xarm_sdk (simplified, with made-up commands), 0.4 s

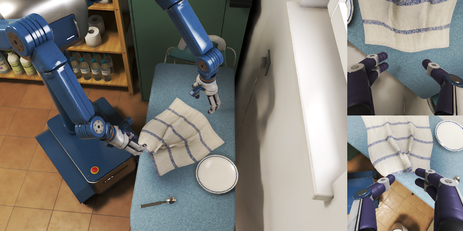R 612 17 990, 17 56 -81, 99 -9 14, 40, tips 0 -29 146, 12 28 146, -12 28 146. L 637 326 1001, 1 0 -100, -100 1 -1, 69, tips 0 44 145, 12 -43 147, -12 -43 147. Camera 1171 -270 2063, -44 36 -82, 64 77 0
right.set_servo_cartesian([612.5, 16.6, 990.1, 170.2, -34.9, 90.2])
right.set_gripper_position(268)
right.move_thumb(0.0, -29.2, 145.6)
right.move_index(11.5, 27.7, 146.4)
right.move_middle(-11.5, 27.7, 146.4)
left.set_servo_cartesian([636.8, 326.2, 1000.5, -179.6, 0.0, -90.5])
left.set_gripper_position(467)
left.move_thumb(0.0, 43.8, 145.4)
left.move_index(11.5, -42.6, 146.8)
left.move_middle(-11.5, -42.5, 147.0)

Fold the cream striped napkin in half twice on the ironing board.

right.set_servo_cartesian([613.9, 21.5, 982.9, 170.2, -35.0, 90.2])
right.set_gripper_position(295)
right.move_thumb(0.0, -31.2, 145.6)
right.move_index(11.5, 29.7, 146.4)
right.move_middle(-11.5, 29.7, 146.4)
left.set_servo_cartesian([637.1, 323.5, 991.1, -179.6, 0.1, -90.3])
left.set_gripper_position(471)
left.move_thumb(0.0, 44.1, 145.4)
left.move_index(11.5, -43.2, 146.8)
left.move_middle(-11.5, -42.3, 146.8)
